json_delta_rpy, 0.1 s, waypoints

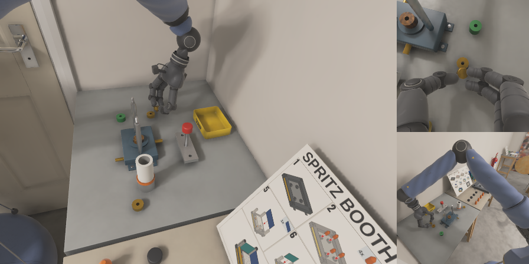R 705 -459 32, -37 19 -91, 47 88 0, 13, tips 0 -19 159, 15 16 161, -15 15 160. Base. Camera 168 -924 578, 65 35 -68, 54 -84 8

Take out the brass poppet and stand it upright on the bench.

{"arm": {"position": {"x": -9.6, "y": 5.7, "z": 0.0}, "rotation": {"roll": 5.7, "pitch": -5.3, "yaw": -0.2}, "grip": 0.07, "thumb": {"thumb_x": 0.0, "thumb_y": 1.1, "thumb_z": 0.1}, "index": {"index_x": 0.0, "index_y": -4.4, "index_z": -2.6}, "middle": {"middle_x": 0.0, "middle_y": 0.3, "middle_z": 0.2}}, "base": {"forward": -0.1, "left": -0.1, "turn_left": -0.1}}
